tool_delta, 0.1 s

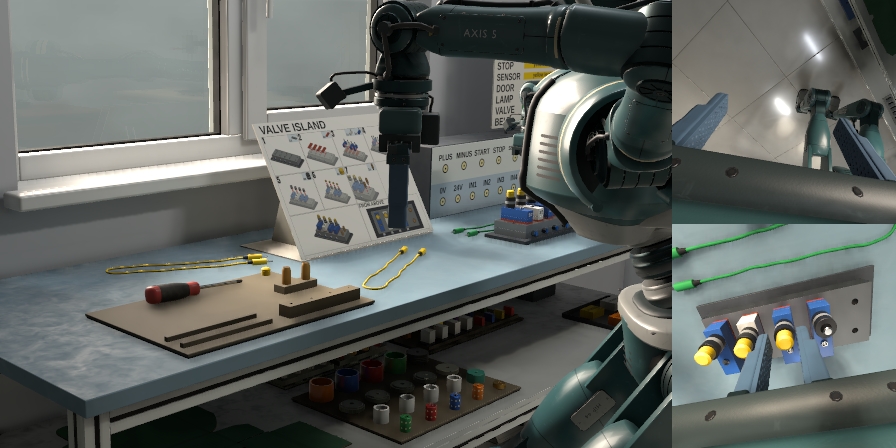R 455 364 2191, 0 100 1, 69 -1 72, 27. L 77 216 1126, 0 100 0, 8 0 100, 110. Base. Camera 475, 0 21 98, 100 -1 0

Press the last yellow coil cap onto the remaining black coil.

R502493473500500500500 L500500500 B500500500
